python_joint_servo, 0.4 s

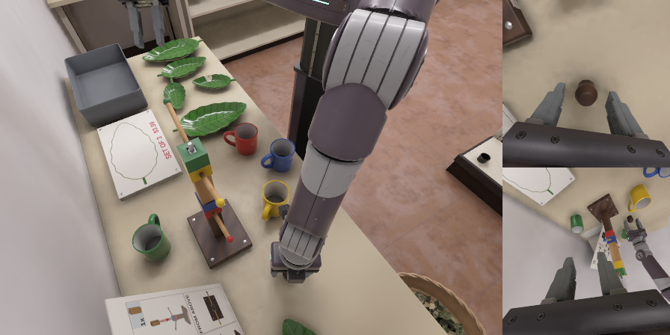R joints 34 28 25 133 -73 -46 -6, 367 -206 368, 50 50 -71, -70 71 1, 35. L joints 13 104 -13 72 -1 16 27, 475 285 40, 0 0 -100, -64 77 0, 63. Torso joints 988. Base. Camera 644 333 694, -42 -38 -82, -65 76 -2
right.servo_j([0.585, 0.494, 0.428, 2.314, -1.280, -0.807, -0.113])
right.gripper.move(0.035)
left.servo_j([0.228, 1.818, -0.220, 1.251, -0.011, 0.286, 0.477])
left.gripper.move(0.063)
torso.move(0.988)
base.move(0.000, 0.000, 0.000)

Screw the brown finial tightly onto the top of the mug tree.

left.servo_j([0.233, 1.900, -0.221, 1.145, 0.014, 0.303, 0.449])
